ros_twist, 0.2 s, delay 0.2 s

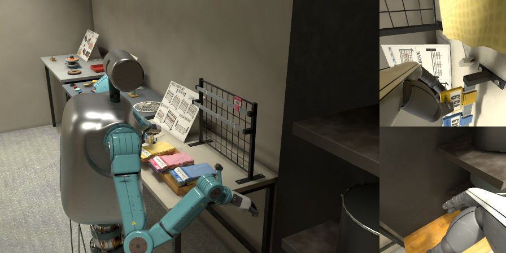R 455 -287 198, 26 70 -67, 81 -53 -25, 96, tips 15 -12 123, 21 106 124, 4 106 125. L 332 717 86, -11 79 -61, -99 -16 -3, 0, tips 15 -38 123, 21 -53 125, 4 -53 125. Base. Camera -63 -1450 1005, 26 89 -37, 96 -28 0

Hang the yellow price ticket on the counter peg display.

right_twist: {linear: {x: 0.000, y: 0.000, z: 0.000}, angular: {x: 0.00, y: 0.00, z: 0.00}}
right_gripper: {position: 0.096}
right_thumb: {thumb_x: 0.000, thumb_y: 0.000, thumb_z: 0.000}
right_index: {index_x: 0.000, index_y: 0.000, index_z: 0.000}
right_middle: {middle_x: 0.000, middle_y: 0.000, middle_z: 0.000}
left_twist: {linear: {x: -0.001, y: 0.000, z: 0.088}, angular: {x: 0.00, y: 0.00, z: 0.00}}
left_gripper: {position: 0.000}
left_thumb: {thumb_x: 0.000, thumb_y: 0.000, thumb_z: 0.000}
left_index: {index_x: 0.000, index_y: 0.000, index_z: 0.000}
left_middle: {middle_x: 0.000, middle_y: 0.000, middle_z: 0.000}
cmd_vel: {linear: {x: 0.000, y: 0.000}, angular: {z: 0.00}}
